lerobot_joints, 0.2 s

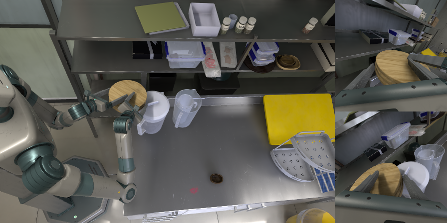R joints 30 22 -34 133 -152 78 53, 600 -26 397, 68 55 -49, 31 -82 -49, 91. L joints 10 -2 -49 140 128 97 54, 521 76 397, 92 20 -35, 33 -86 38, 123. Torso joints 922. Camera 249 -605 1523, 35 34 -87, 82 -56 11
{"right_j1.pos": 29.5, "right_j2.pos": 22.1, "right_j3.pos": -34.2, "right_j4.pos": 132.9, "right_j5.pos": -152.1, "right_j6.pos": 78.2, "right_j7.pos": 52.5, "right_grip.pos": 71, "left_j1.pos": 10.3, "left_j2.pos": -2.3, "left_j3.pos": -48.9, "left_j4.pos": 139.8, "left_j5.pos": 128.3, "left_j6.pos": 97.4, "left_j7.pos": 54.4, "left_grip.pos": 96, "t1.pos": 922.0}

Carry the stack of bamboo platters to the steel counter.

{"right_j1.pos": 23.1, "right_j2.pos": 28.7, "right_j3.pos": -28.1, "right_j4.pos": 138.2, "right_j5.pos": -148.3, "right_j6.pos": 75.1, "right_j7.pos": 55.0, "right_grip.pos": 68, "left_j1.pos": 9.7, "left_j2.pos": -4.4, "left_j3.pos": -54.5, "left_j4.pos": 135.8, "left_j5.pos": 129.8, "left_j6.pos": 91.6, "left_j7.pos": 58.4, "left_grip.pos": 92, "t1.pos": 921.9}
